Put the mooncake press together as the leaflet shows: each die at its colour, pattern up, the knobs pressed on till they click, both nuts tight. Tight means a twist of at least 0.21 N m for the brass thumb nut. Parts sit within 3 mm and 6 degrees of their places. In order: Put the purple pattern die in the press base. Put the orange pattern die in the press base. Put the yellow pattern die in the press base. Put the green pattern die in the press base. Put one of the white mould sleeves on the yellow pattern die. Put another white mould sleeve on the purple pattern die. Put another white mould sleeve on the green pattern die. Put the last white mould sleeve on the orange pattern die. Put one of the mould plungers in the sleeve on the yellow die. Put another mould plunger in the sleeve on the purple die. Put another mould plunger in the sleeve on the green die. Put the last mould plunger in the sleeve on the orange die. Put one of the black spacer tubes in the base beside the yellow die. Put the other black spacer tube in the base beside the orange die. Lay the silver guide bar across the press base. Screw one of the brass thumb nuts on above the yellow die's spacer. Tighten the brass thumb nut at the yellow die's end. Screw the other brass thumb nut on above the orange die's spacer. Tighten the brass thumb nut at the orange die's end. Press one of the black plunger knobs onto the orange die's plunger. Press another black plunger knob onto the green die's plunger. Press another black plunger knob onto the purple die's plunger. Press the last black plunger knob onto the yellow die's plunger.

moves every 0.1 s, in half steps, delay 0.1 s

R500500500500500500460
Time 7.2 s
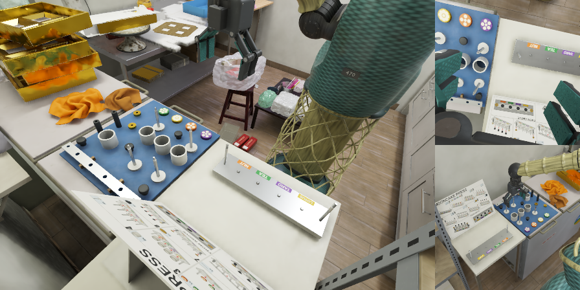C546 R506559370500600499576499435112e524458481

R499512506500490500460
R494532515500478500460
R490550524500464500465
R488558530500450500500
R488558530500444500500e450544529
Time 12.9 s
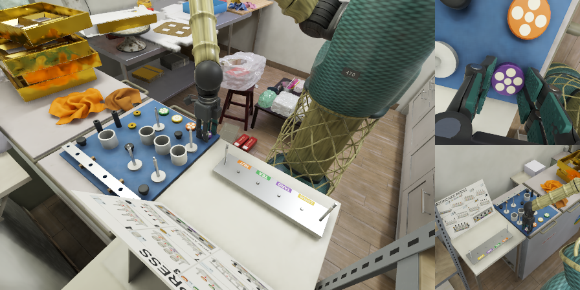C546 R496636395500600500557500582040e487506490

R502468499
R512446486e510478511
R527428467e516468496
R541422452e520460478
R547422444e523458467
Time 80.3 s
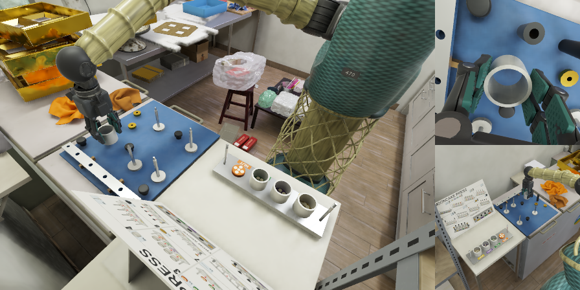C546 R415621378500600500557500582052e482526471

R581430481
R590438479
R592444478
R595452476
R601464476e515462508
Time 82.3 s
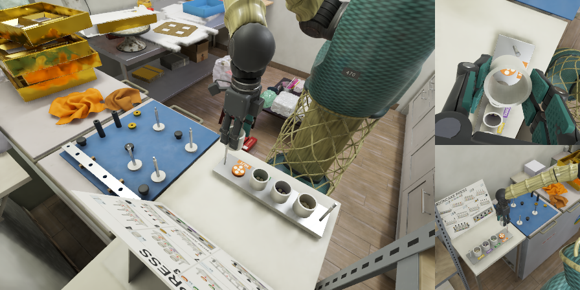C546 R520601353499600500558500582052e503488458

R526598494e493538453
R513596499e492538459
R506576500e491534469
R502548500
R500522500
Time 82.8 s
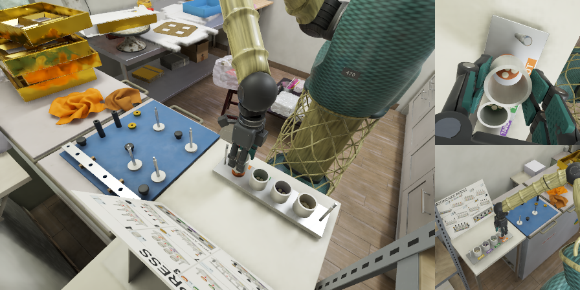C546 R524623352500600500558500582052e501497448

hold
hold
hold
R502502499
R502506499
R500512500
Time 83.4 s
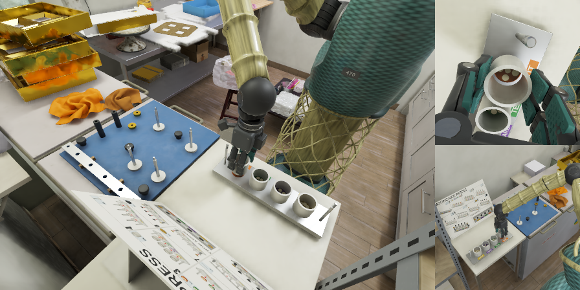C546 R524624352500600500558500582052e501497447

R500514500
hold
R500502500
hold
hold
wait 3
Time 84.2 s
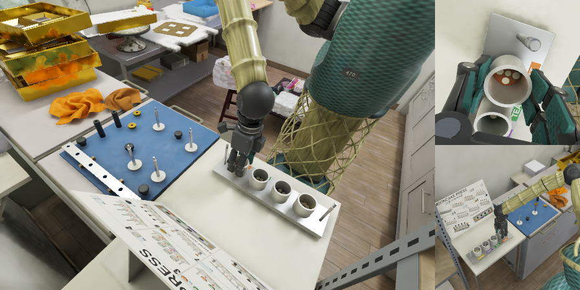C546 R524626352500600500558500582052e501498446

hold
R501510502
R501516502
R500512500
hold
R500502500
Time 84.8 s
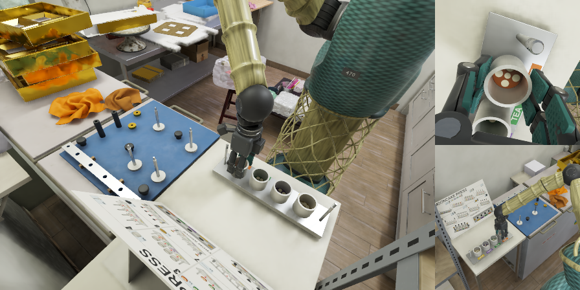C546 R524628352500600500558500582052e501499445

hold
R502502500500500500514
hold
hold
R500500500
R500496500
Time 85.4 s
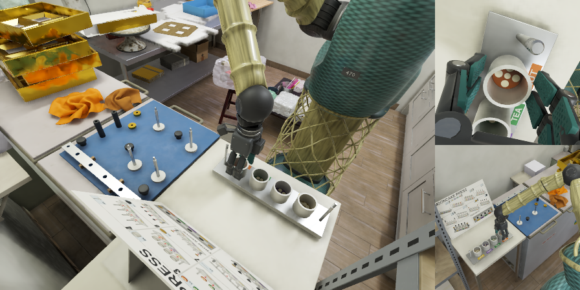C546 R524629352500600500558500582066e501499445

R500480500
R498458501
R485436509e496476540
R466428520e490478557
R441442537e482486572
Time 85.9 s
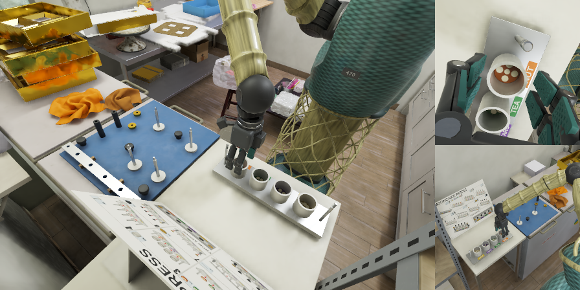C546 R522619353500600500558500582066e500494454

R422462549e476498579
R414472555e476504581
R414474555e479506577
R414476555e482508574
R417480553e483510568
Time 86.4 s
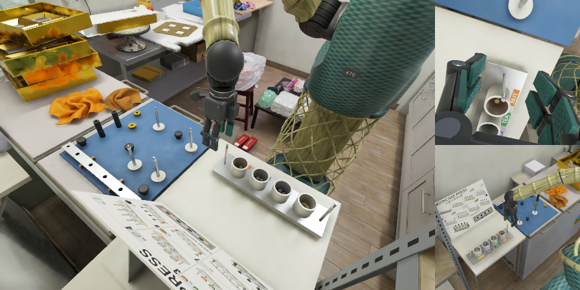C546 R500609367500600499558500582066e494495475

R429490544e486512554
R446496534e491510537
R473500518e496506517
R493498504
hold
